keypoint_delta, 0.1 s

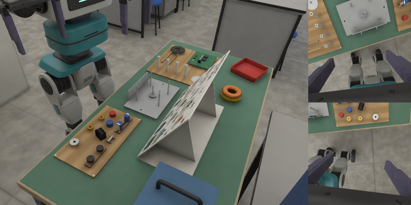R -323 365 695, 4 100 4, -66 5 -75, 128. L -49 411 952, 0 100 0, -61 0 -79, 128. Base. Camera 686, 3 65 76, 100 -5 0

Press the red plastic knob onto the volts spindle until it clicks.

R492505483526486501504511526 L500500500 B500500500
